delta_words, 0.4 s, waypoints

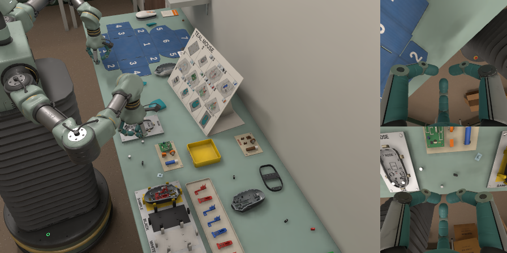R -191 1039 1018, 1 100 1, -27 1 -96, 13, tips 0 -14 132, 12 7 132, -13 7 133. L -429 1085 1563, 0 100 0, 2 0 -100, 22, tips 0 19 133, 16 -9 133, -16 -9 133. Base. Camera 1175, 1 70 72, 100 -1 0

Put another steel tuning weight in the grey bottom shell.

R near 1 open 1t500500500i500500500m500500500 L right 1 near 1 open 1i500500500m500500500 B476395552
